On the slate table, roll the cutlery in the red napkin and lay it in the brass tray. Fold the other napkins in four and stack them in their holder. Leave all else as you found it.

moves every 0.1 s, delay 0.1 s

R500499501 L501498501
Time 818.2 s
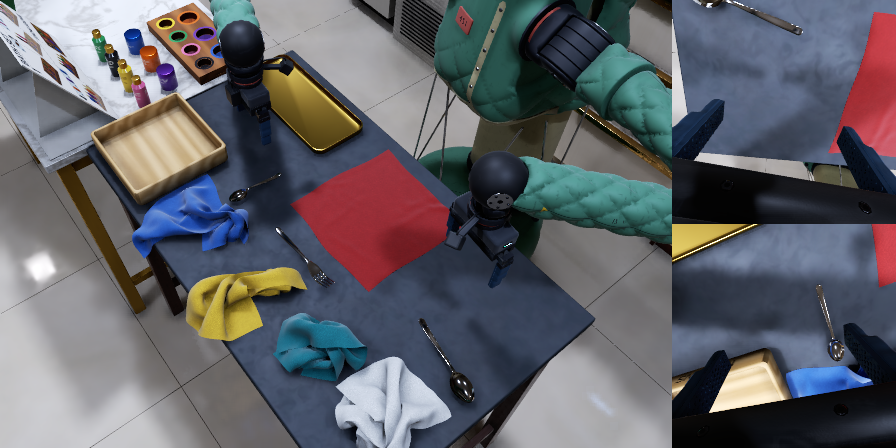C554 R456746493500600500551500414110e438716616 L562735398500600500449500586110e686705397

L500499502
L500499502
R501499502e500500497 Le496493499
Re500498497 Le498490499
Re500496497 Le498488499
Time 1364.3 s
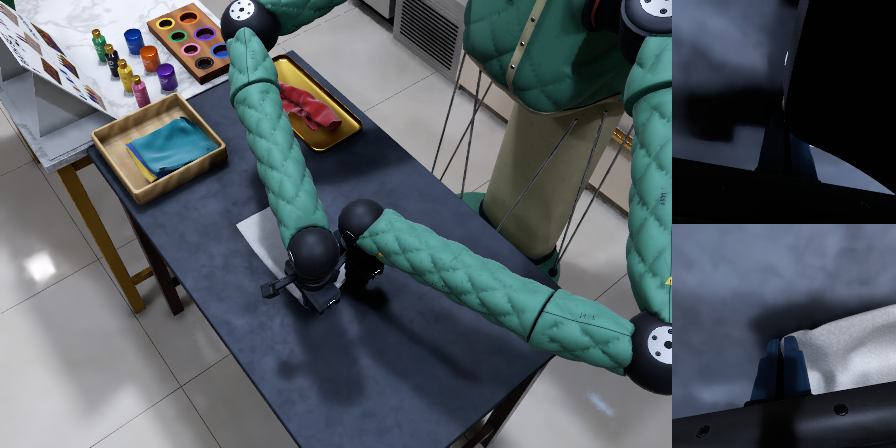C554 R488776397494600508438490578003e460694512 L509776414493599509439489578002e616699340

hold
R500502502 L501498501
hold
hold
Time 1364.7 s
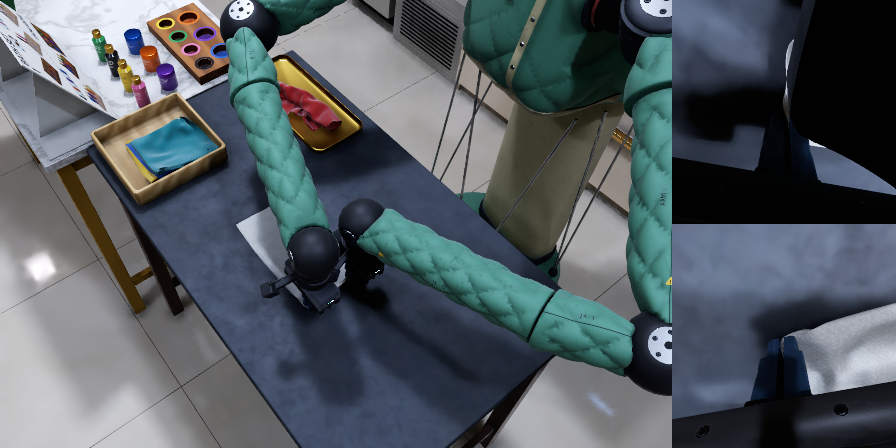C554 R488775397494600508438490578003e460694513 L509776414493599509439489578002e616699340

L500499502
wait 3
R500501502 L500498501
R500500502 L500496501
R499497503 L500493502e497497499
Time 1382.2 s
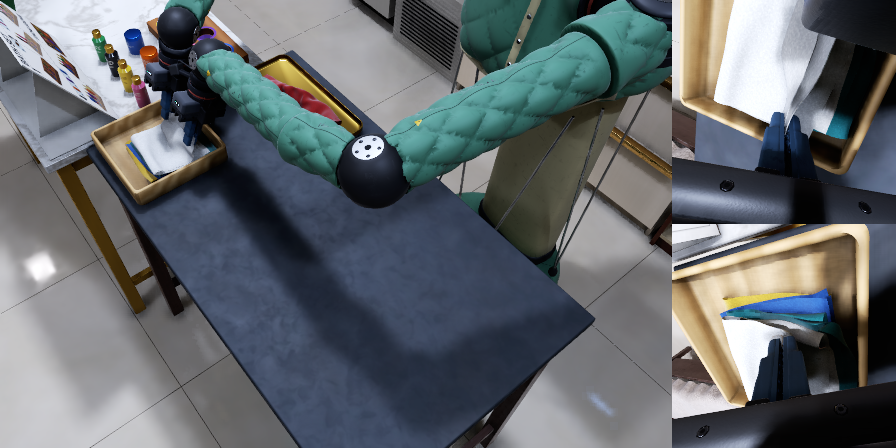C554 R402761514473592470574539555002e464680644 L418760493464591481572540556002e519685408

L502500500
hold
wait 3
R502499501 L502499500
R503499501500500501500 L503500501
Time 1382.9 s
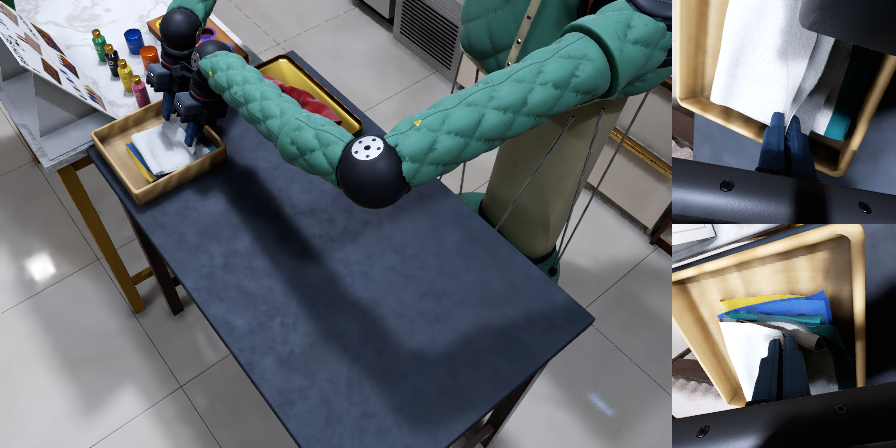C554 R403762514472591470574540554002e464680645 L419761493464591481572541556002e519685409

R504500502 L504500503500500501500
R505501503 L505501503
R506501504499500501500 L506501503
R506501503 L506501503499500501500
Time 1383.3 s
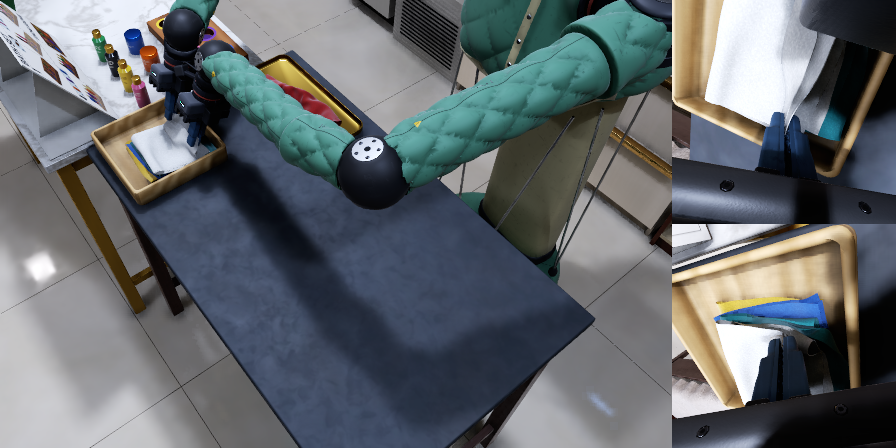C554 R404763516471591469573541554002e465680646 L420762494463591480572541556002e520686409

R505500502 L505500503
R503499501 L503500502
hold
hold
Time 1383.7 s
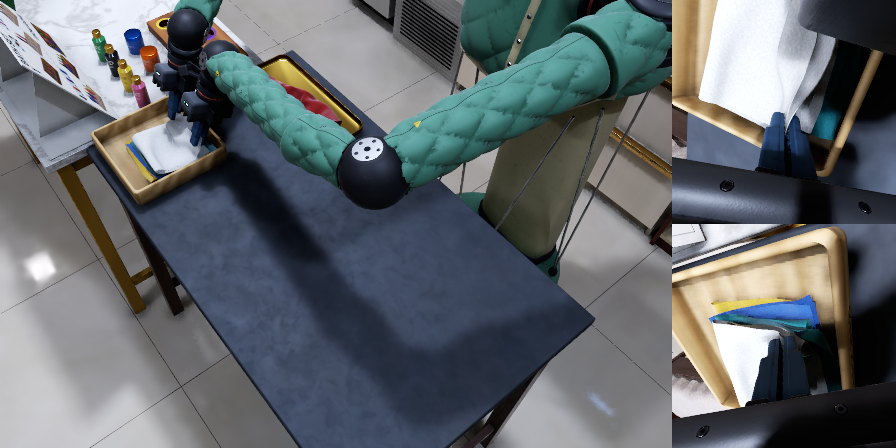C554 R405763516471591469573541554002e466680647 L421763495462590480572542556002e520687409

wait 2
R502498500500500501510 L502498500500500500505
R502498500500500501506
R502497501500500500517 L502496501500500500516
R502495502 L502494501
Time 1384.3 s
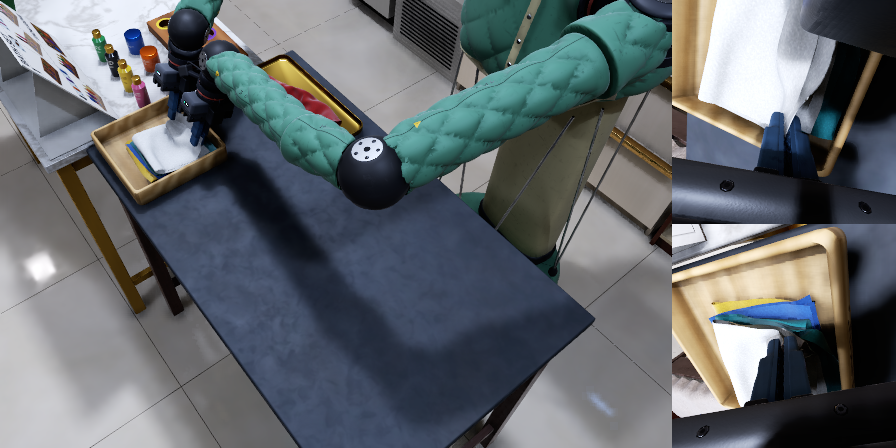C554 R405763516471591469573542554012e466680647 L421763495463590480572542556015e519687409

R503490502501500499516 L503490502501500499506
R504485502502500498500 L504487502502500498500
R504480501502500497503 L504483501502500498500
R503478500502499497500 L504481501502500497500e497494503
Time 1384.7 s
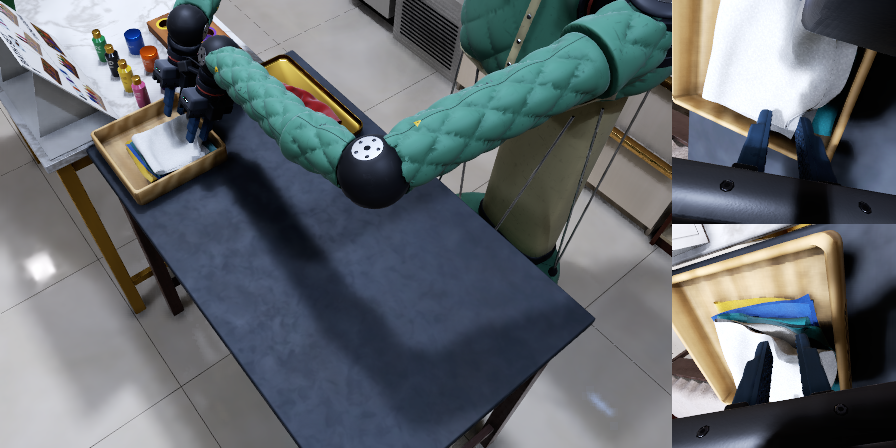C554 R406759517473592471574539554027e466678648 L422759496464592481572540556024e520685408

R504477499504499496500e493493492 L504478500504500495505e498493501
R505474498505500494500 L505474497505500493500
R505472495506500492503 L507473492506500493500
R505476495506500492500 L508476491506500493500
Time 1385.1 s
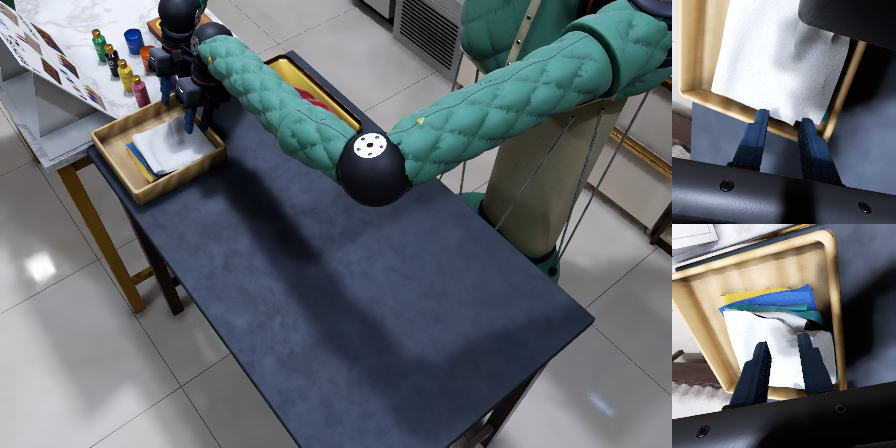C554 R407750517480595476576531557030e464675646 L423749495471595486575531558029e520681405

R504481495505499494500 L507481491505500494500
R503488497504499496500 L505487495503501496500
R502493499 L503493498502500497500
R502495499
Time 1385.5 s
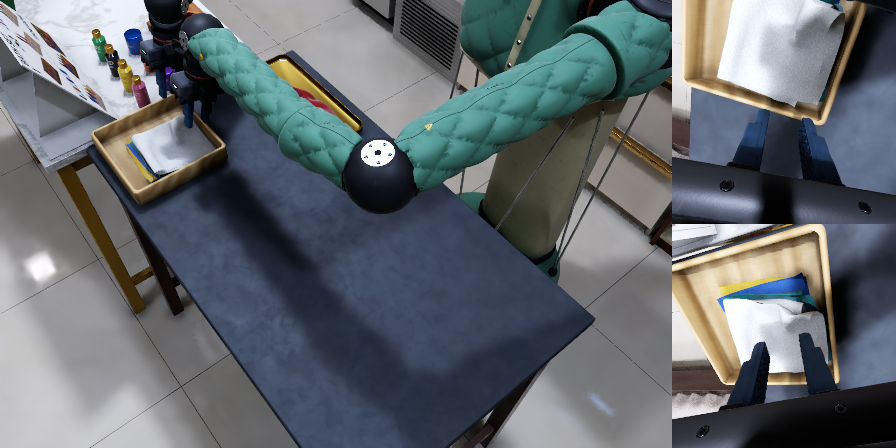C554 R408743515488598482578521559030e462673642 L425743492479597493577522559029e522680402

L502498500500500500500
hold
hold
hold
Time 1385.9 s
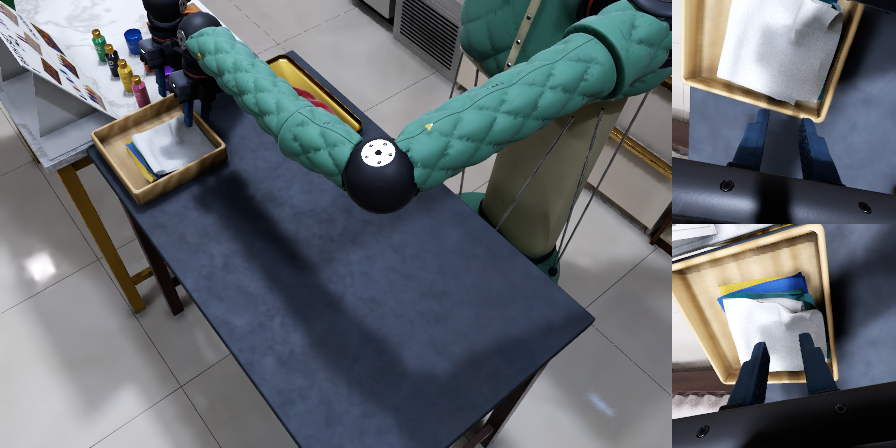C554 R408743515488598482578521559030e461673642 L425743492479598493577521560029e522680402

R504497498500500499500 L505497496500500499503
R508495495501500499506 L510495492500500499506
R515491490502500499500 L519492485501500498500
R522488486503500499512 L528489479501500498512e513496478
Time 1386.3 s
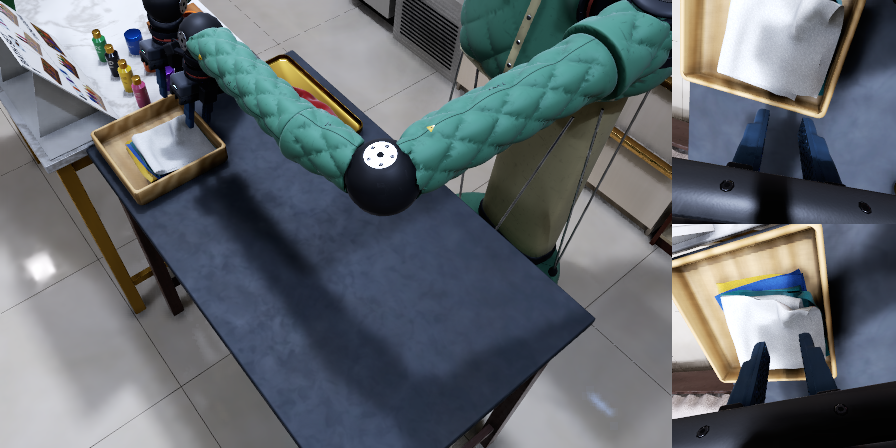C554 R410742514489598483578519559030e461673640 L428742490480598493578520560029e524679398

R527486483503500498500 L535486473501500497500
R530485481503500498505e489496480 L539484470501500496518
R531484481503500498500e489497479 L540484469502500495500
R531484480504500497506e488498477 L540484469502500495506
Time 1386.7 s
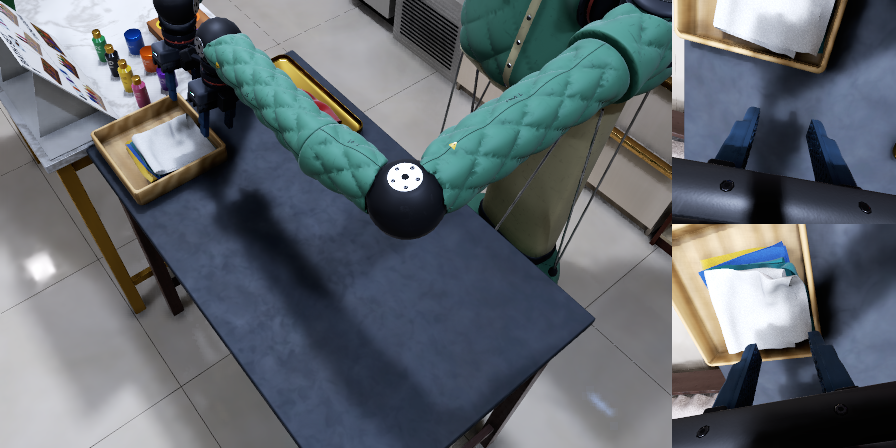C554 R421737507491599487579515560047e457671635 L442737478485599495578515560047e534676383

R531485481504500497500 L540484468501500496500
R531484480504500497506 L540484468501500496505
R531484481504500498500 L540484469502500495500
R532485480503500497505 L540484469502500495506
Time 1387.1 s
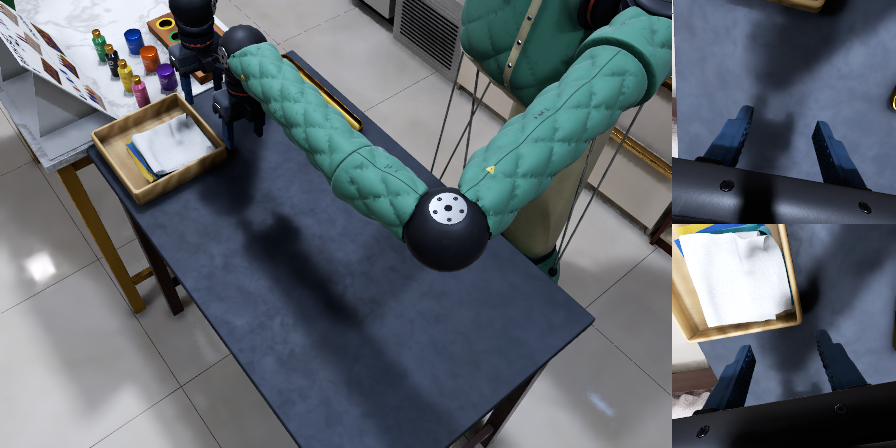C554 R435730497495600493579508561059e453670627 L461730464491600497579509560058e547674369

R531484480503500497500 L541484467501500495500e532493472
R530484480504500498505 L541485468501500495504e532492474
R528485482504500498500 L536486472501500496500
R525488485503500498500 L531487476501500496500
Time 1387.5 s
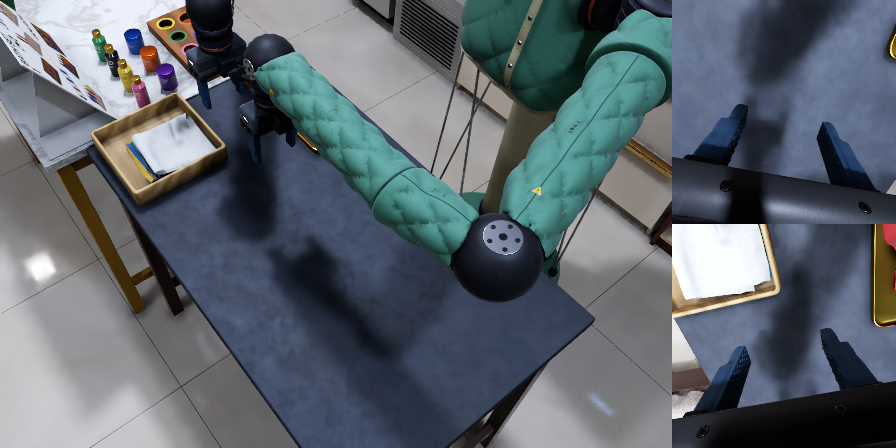C554 R446725490498600498579503561069e449668616 L475725452497600499580503561068e562671356

R518491490 L523490483
R510494494501500499500 L514494490
R505496497 L507496496500500499500
L503498498
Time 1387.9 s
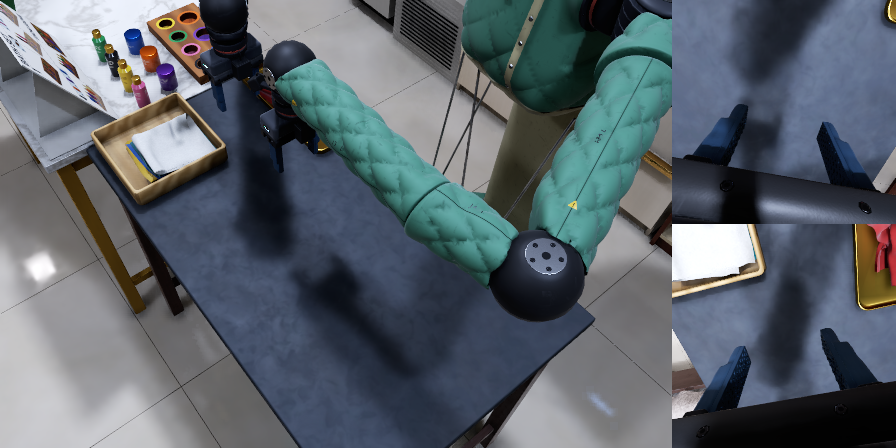C554 R452722486500600500579500561069e448668612 L483722446499600500580501560068e568670352

hold
hold
hold
hold
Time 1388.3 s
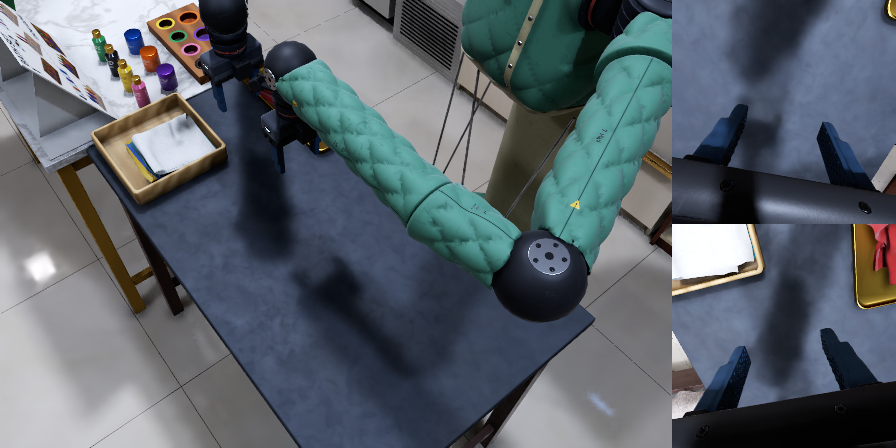C554 R452722486500600500579500561069e447668612 L483722445500600500580500561068e568670352

hold
hold
hold
hold
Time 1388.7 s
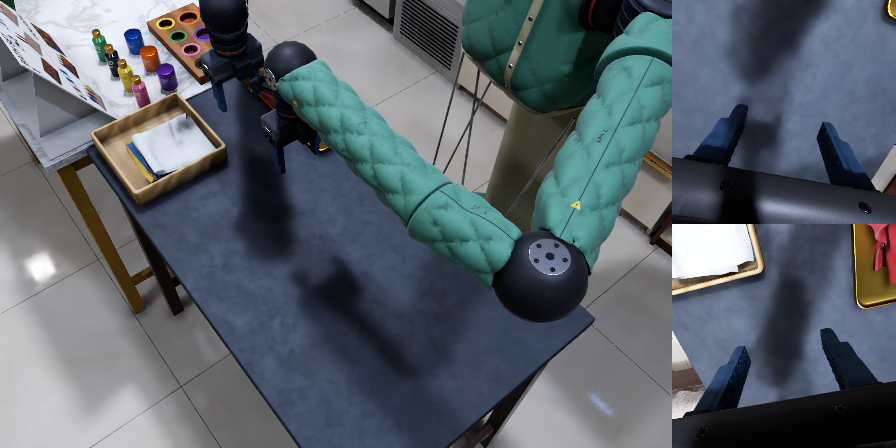C554 R452722486500600500579500561069e447668612 L483722445500600500580500561068e568670352

hold
hold
hold
hold
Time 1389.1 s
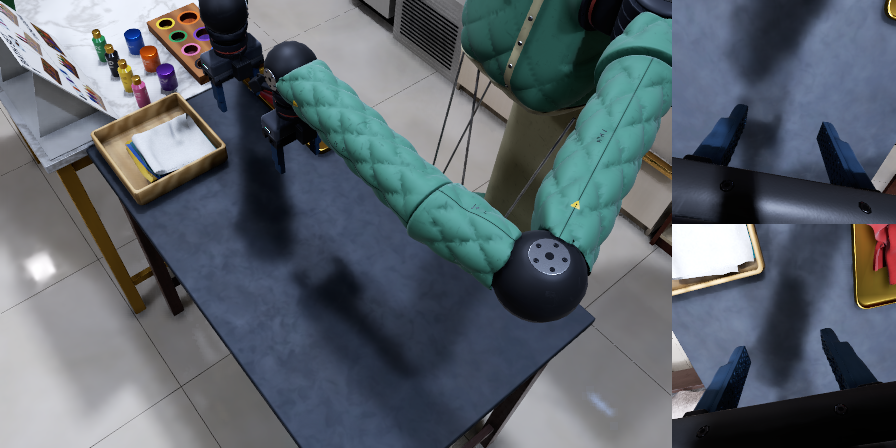C554 R452722486500600500579500561069e447668612 L483722445500600500580500561068e568670352

done
